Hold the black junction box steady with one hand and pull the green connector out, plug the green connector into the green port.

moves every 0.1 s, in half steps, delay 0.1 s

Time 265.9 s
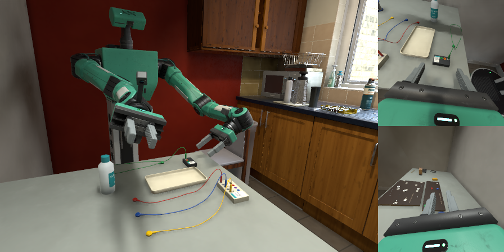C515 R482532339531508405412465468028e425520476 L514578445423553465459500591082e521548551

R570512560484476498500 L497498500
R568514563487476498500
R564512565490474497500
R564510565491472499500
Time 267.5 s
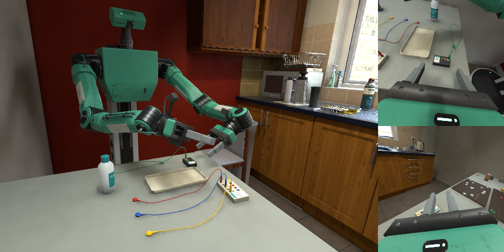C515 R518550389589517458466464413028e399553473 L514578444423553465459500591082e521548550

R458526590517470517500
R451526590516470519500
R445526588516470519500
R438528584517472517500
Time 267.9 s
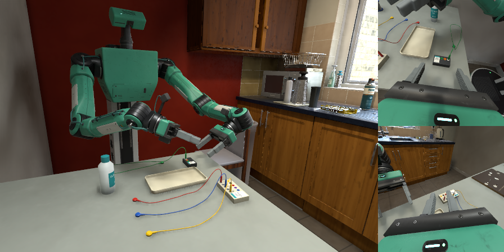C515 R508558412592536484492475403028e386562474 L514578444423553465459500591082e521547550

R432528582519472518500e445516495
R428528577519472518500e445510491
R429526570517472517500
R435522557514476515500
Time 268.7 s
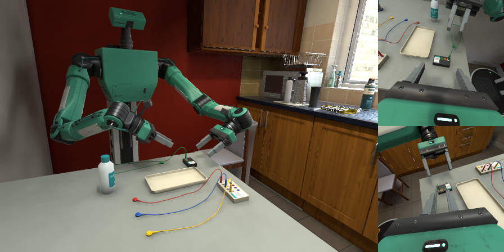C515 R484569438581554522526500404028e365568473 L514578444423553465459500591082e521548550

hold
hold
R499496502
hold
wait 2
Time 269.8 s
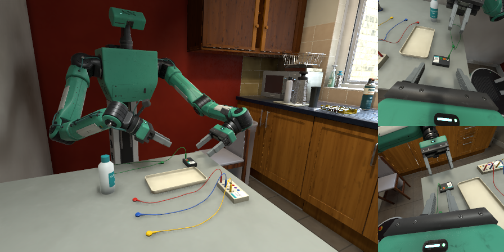C515 R482569438581555523528500404028e364568473 L514578445423553465459500591082e521548551

R529532521 L473518496500502500500
R548546526 L464526492
R557550523500498500500 L461530489
R554542521 L465526490
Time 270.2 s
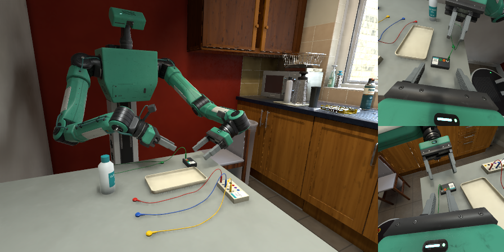C515 R488575441581555523528500404028e368570476 L509581443422553466459500591082e519550550

R544530514 L473518490498500499500
R527518510 L480508493
R517508504 L487504498
hold
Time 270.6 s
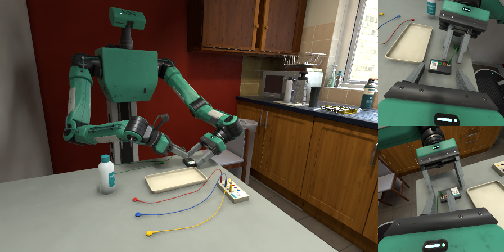C515 R498583444580555524529500404028e376571479 L503586441423553466460500591082e515552548

hold
R497498500
hold
R499498502500500500472 L499498502500500500463
hold
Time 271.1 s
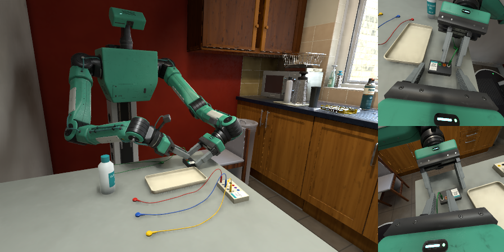C515 R499584444580554524529500404028e377570479 L503586441423553466459500591082e515552548

R499498502 L500498500
hold
hold
hold
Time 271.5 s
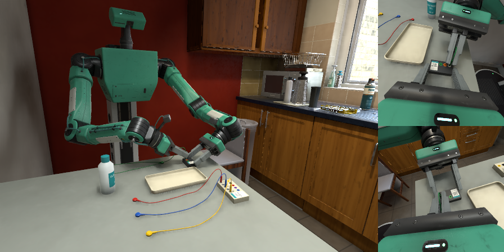C515 R499584444580554524529500404004e377570479 L503586440423553466460500591059e515551548

hold
hold
R499496502
R499492502 L499500502
R499486502
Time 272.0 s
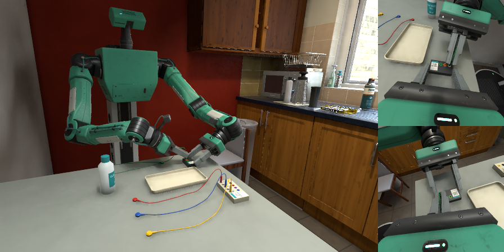C515 R499584444580554524529500404004e377570479 L503586440423553466459500591059e515551548

R498480503
R498476503
R499480502
R502482497
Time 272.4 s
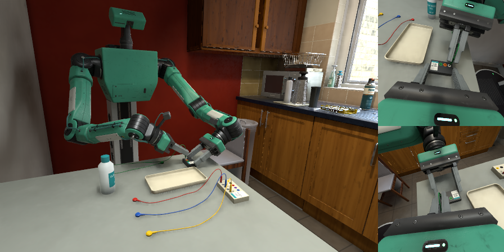C515 R499580445580555524529500404004e377570478 L503586440423553466459500591059e515551548

R503484492
R506488487
R509492484
R508498481
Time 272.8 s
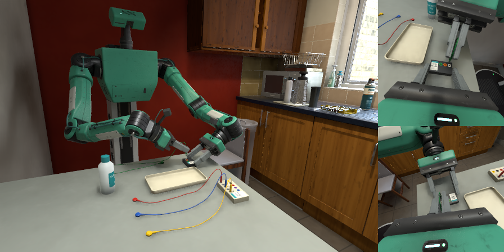C515 R500578443580554524529500404005e379568477 L503586440423553466459500591059e515551548

R506502485
R504508491
R502510497
R500508500
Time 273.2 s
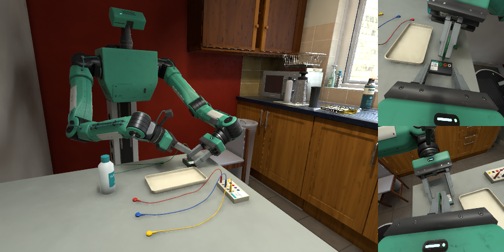C515 R502578439580554524529500404005e381566476 L503586440423553466459500591059e515551548

R499504502
hold
R499500502
hold
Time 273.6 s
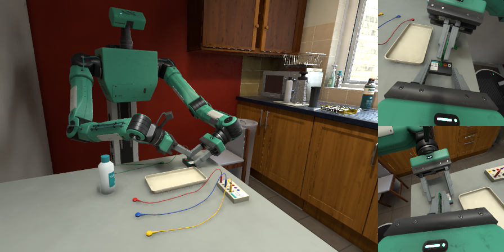C515 R502580439580554524529500404005e381566476 L503586440423553466459500591059e515551548

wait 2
R499500502
R500504503
R500506503
R500508500
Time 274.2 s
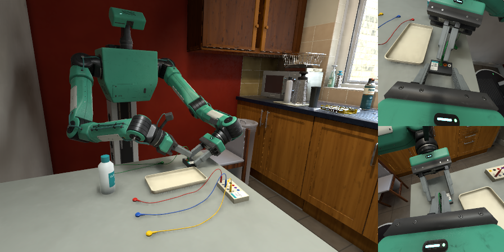C515 R502580439580554524529500404005e382567476 L503586440423553466459500591059e515551548

R500508500
R499508502
R499510502
R499514502
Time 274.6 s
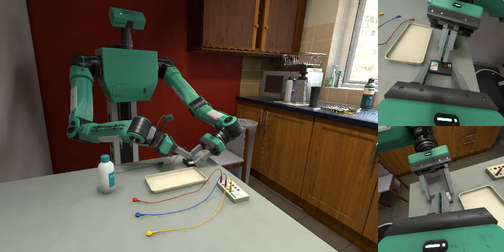C515 R502582439580554524529500404005e382567477 L503586440423553465459500591059e515551548

R499514502
R499518502
R500518503
R499518502
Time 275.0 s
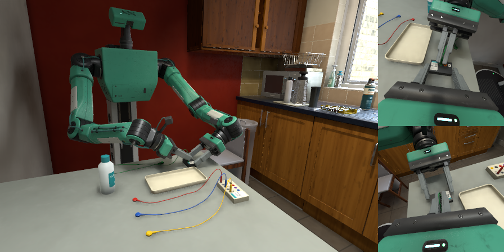C515 R502584439581554524529500404005e382568477 L503586440423553465459500591059e515551547

R499522502
R499500502 L499498502
R499500502500500503500
hold
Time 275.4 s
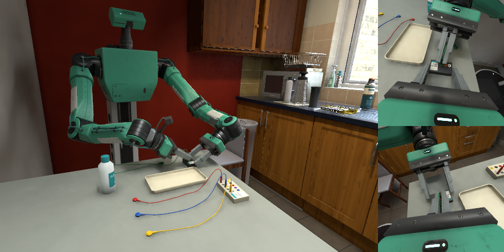C515 R502584439581554524529500404005e382568477 L503586440423553466459500591059e515551547

R499500502
hold
hold
R499498502
R499496502
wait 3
R499496502500500500527
hold
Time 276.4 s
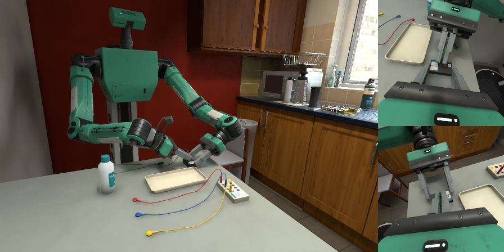C515 R502584439581554524529500404005e382568477 L503586440423553466459500591059e515551547

hold
hold
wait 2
R486490500 L499496502500500500527
R472478495
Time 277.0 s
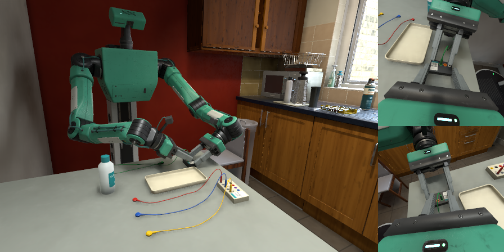C515 R502583439580554524529500404032e382567477 L503586440423553466459500591059e515551547

R455468488
R443460487 L499494504
R438454490 L512486511
R440454494 L529476518
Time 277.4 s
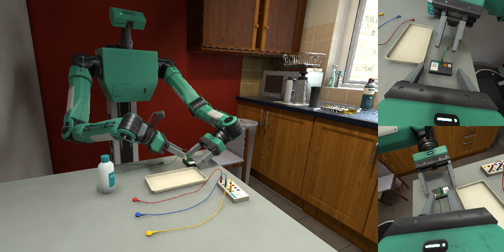C515 R493577436581554524528500404032e375568475 L503586440423553466459500591086e515551547

R442452498 L542460530
R444452502 L549446542
R451454507 L543438553
R460462508 L531436554
